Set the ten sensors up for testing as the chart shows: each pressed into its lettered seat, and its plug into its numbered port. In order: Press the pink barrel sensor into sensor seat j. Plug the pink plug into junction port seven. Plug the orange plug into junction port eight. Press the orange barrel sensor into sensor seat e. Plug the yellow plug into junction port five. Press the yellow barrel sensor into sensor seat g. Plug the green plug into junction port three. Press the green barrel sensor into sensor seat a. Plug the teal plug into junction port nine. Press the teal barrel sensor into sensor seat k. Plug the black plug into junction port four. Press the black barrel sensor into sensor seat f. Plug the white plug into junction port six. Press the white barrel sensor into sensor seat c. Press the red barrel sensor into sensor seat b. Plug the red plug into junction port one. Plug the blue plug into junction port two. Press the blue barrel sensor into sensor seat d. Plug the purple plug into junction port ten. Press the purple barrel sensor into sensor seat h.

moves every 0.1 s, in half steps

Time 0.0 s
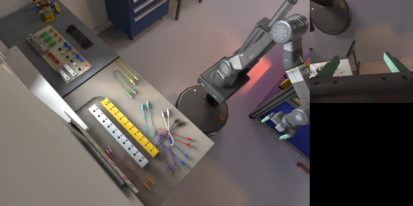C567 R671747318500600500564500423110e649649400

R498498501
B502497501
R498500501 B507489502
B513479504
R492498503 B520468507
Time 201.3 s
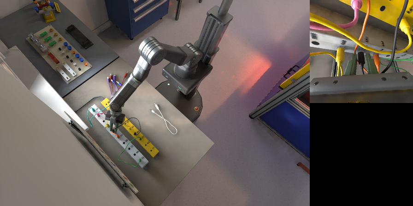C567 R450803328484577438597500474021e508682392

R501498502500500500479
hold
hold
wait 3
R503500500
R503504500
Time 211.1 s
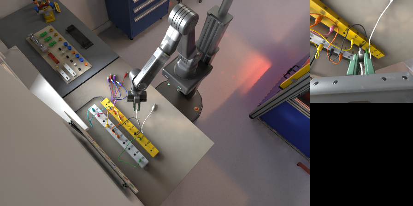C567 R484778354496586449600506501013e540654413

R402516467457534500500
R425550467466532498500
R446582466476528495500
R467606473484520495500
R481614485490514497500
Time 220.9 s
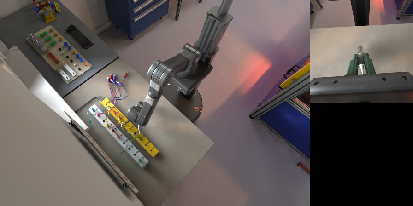C567 R511817379548571552574500433014e519693370

R501458502
R501482502
hold
hold
R494488482484498502500
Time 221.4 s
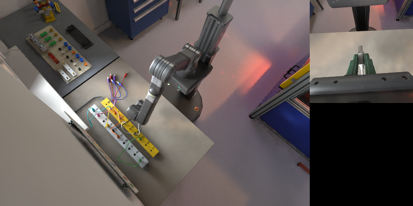C567 R511812379548570552574500433015e520689372

R487472457467498503500
R482454436452496506500
R475440424442494509500
R470426417437492513500
R467418417436492516500
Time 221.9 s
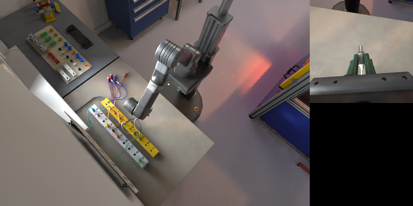C567 R506801364542588524577479440015e527673385

R467414420438490517500
R467412420437490520500
R465414418440488523500
R463418415442488526500
R458430409445486530500
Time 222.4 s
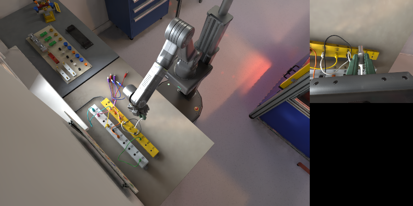C567 R496777340523593471589468467015e537660401

R455444404446486531500
R451478396451486532500
R449514393457488533500
R449550400467490533500
R452572413475494529500
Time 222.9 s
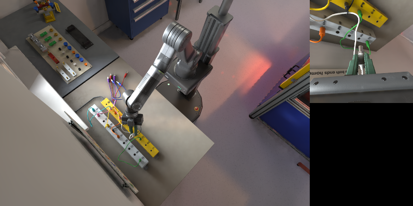C567 R483775313504578437598486489015e532664395

R461592432484498525500
R470600450489500521500
R483586475494500512500
R495562494
R502532503
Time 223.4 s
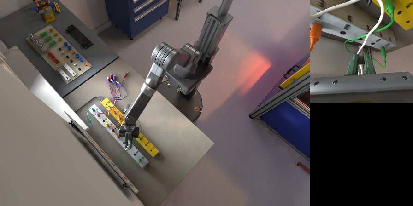C567 R476796301494571430600500491015e522679382

R504512505500500500500
hold
hold
R500506503
R500512503
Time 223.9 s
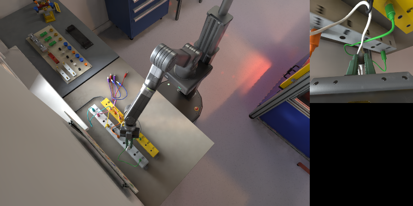C567 R476798302494571430600500491015e521680381

R500514503
R500510503
R500510503
R501510502
R501510502
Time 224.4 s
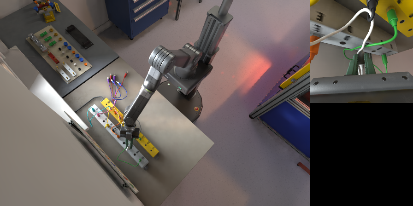C567 R476801302494571430600500491015e519682380

hold
hold
hold
R501510502
R501520502
R498520501
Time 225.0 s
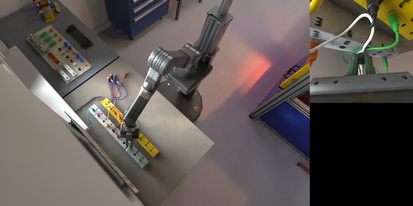C567 R476804302494571430600500491015e518684379

R500512503
hold
R501510502
R501504502
R501498502
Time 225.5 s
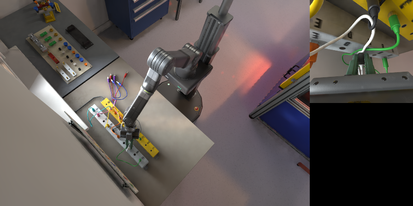C567 R476804302494571430600500491015e518684379

hold
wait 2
R501502502502500499514
R501502502502500499512
hold
hold
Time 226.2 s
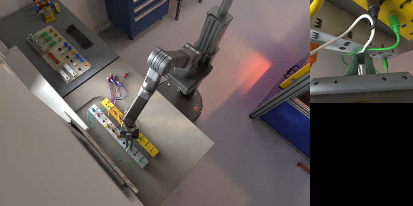C567 R476804302494571430600500491020e518684379

hold
R501500502
R501494504
R502474516
R504450532
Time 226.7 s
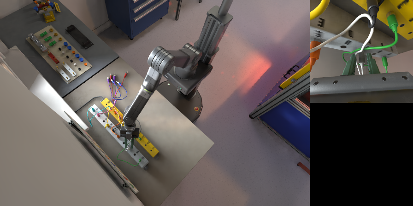C567 R476802303494572430600499491027e519683380

R505428546
R504418552
R505424546
R505440536
R505468519
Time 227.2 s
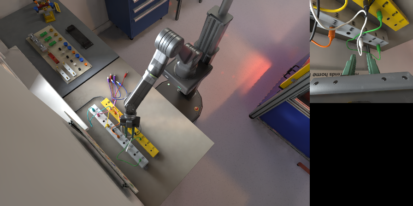C567 R477784315494571430600500491027e526669393

hold
R500500500
hold
R503494508501500502503
R505482534508496507500
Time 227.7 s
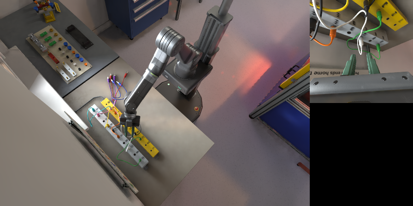C567 R477783316494572431600500492028e527668394

R508468564515490514500
R510450596523484520500
R511442617529482525500
R510438628533482530500
R506440631534484532500
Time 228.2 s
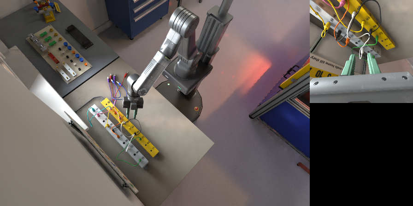C567 R480769343486584448597522509030e541655410

R500446633539484531500
R492458639541486531500
R482472642547488532500
R474486641551490531500
R463504633555490526500
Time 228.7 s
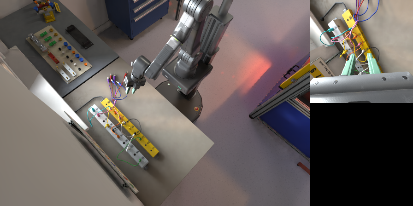C567 R475761380466592482586539533030e555648427

R457520625558490524500
R452538615560488520500
R450554606561488514500
R448574597562484508500
R453588586560482502500
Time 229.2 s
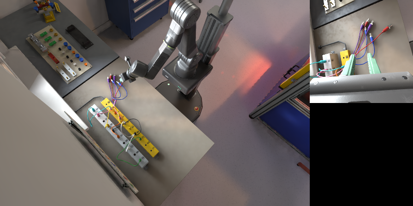C567 R462775408454585525576523561030e542652420

R464600575554478499500
R474604562546476498500
R487598540530480497500
R499582521515488496500
R502546509
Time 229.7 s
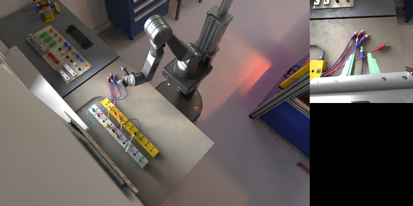C567 R458799419451577541565500576030e514668410

R502516503
hold
hold
R507494525505514504500
R512490552509532506500
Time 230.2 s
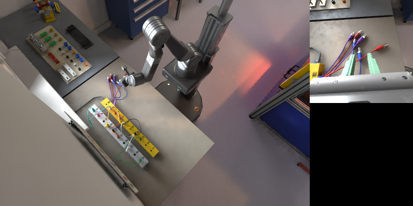C567 R458799423453575546570500571030e512669409

R524486572515546506500
R535486582516556505500
R531490574518562507500
R522498559515564506500
R508512537512566506500
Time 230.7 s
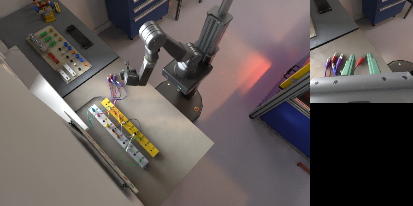C567 R464798440481565573596498527030e508674406

R495526516509566506500
R481542495506566505500
R471552479502564503500
R472554473498554501500
R481544475496542501500
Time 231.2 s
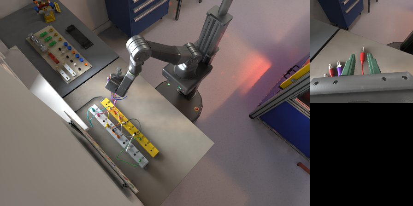C567 R458810437521563574596501472030e492692402

R492524486497524500500
R498508494
hold
hold
R503498500
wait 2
R504498499
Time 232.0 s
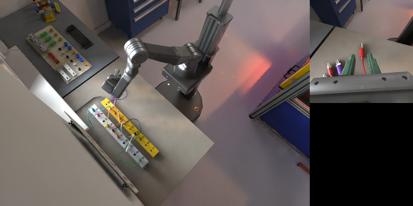C567 R457812436526564572594500466030e489696402

hold
R503498500
hold
hold
R515522536
R524546565498500501500
